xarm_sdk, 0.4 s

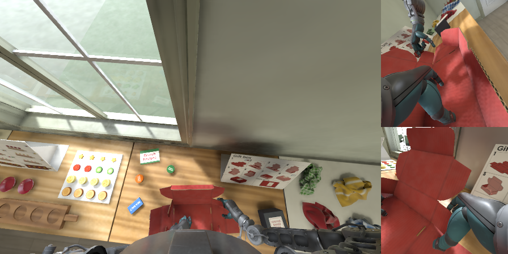R 40 -188 61, -10 42 -90, 96 28 2, 50, tips 15 3 124, 15 92 125, 6 44 74, -10 40 66. L -45 46 17, 15 6 -99, -36 93 0, 50, tips 14 -3 124, 14 -92 125, 6 -43 73, -10 -40 65. Base. Head 0 69. Camera 216 0 963, 36 0 -93, 0 -100 0
right.set_servo_cartesian([40.3, -187.8, 60.8, 178.5, -25.8, 106.9])
right.set_gripper_position(442)
right.move_thumb(15.3, 2.8, 124.4)
right.move_index(14.8, 91.9, 125.2)
right.move_middle(6.2, 43.5, 74.0)
right.move_ring(-10.0, 39.9, 66.3)
left.set_servo_cartesian([-44.8, 45.9, 16.6, -180.0, 9.5, -159.0])
left.set_gripper_position(440)
left.move_thumb(14.4, -2.8, 124.0)
left.move_index(13.9, -91.5, 125.3)
left.move_middle(6.2, -43.4, 73.5)
left.move_ring(-9.8, -40.2, 64.8)
base.move(0.0, 0.0, 0.0)
head.move(0.0, 68.7)

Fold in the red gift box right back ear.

right.set_servo_cartesian([33.8, -133.7, 66.3, 169.6, -22.0, 105.7])
right.set_gripper_position(434)
right.move_thumb(15.9, 3.0, 124.3)
right.move_index(15.6, 90.1, 125.9)
right.move_middle(6.2, 43.5, 74.4)
right.move_ring(-10.0, 39.8, 66.1)
left.set_servo_cartesian([-41.3, 51.8, 7.7, -180.7, 10.0, -159.0])
left.set_gripper_position(441)
left.move_thumb(15.4, -2.4, 124.2)
left.move_index(14.9, -90.4, 125.4)
left.move_middle(6.2, -43.4, 73.1)
left.move_ring(-9.9, -40.0, 64.2)
base.move(0.1, 0.0, 0.0)
head.move(0.0, 68.6)
